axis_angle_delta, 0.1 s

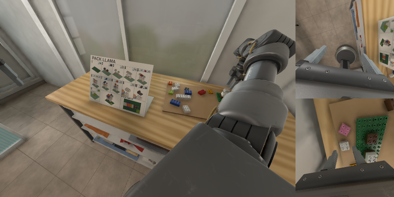R 194 -890 70, 0 0 -100, -65 76 0, 47. L 608 169 302, 0 0 -100, 0 -100 0, 110. Base. Head -39 43. Camera 114 -52 489, 57 -46 -68, -63 -78 0

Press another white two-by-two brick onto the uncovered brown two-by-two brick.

right position: 0.0 0.0 -0.4
left position: 0.0 0.0 0.0
base: 0.0 0.0 0.0
head: 0.2 0.0
